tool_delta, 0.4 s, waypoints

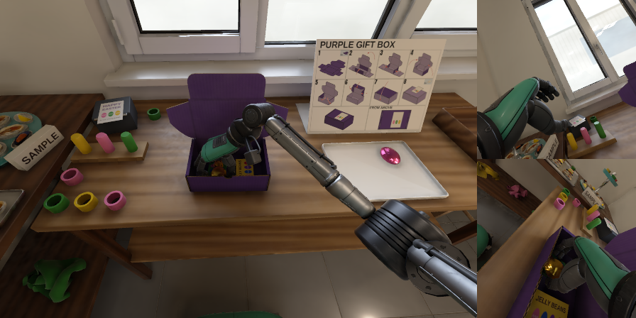R -55 470 351, 0 100 1, -100 0 -2, 52, tips 15 14 125, 24 81 125, 7 80 126, -10 42 57, -22 41 52. L -429 239 221, 25 52 81, 5 83 -55, 55, tips 15 -12 124, 21 -82 126, 4 -82 126, -13 -83 121, -27 -85 109. Base. Head -3 40. Camera 501, 1 75 66, 100 -1 0

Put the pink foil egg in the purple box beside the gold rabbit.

R500484432500500501527t500485500i500514501m500515500r500499506l501499505 L500500500500500500501t500501501i500500500m500500500r500500500l500500500 B500500500
